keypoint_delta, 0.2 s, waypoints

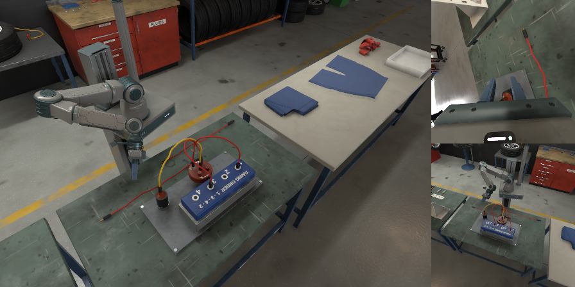R -326 904 673, -2 78 -63, -36 58 73, 32. Base. Camera 1117, 3 71 70, 100 -4 0

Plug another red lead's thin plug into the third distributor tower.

R494508496469496496501501501 B500500499
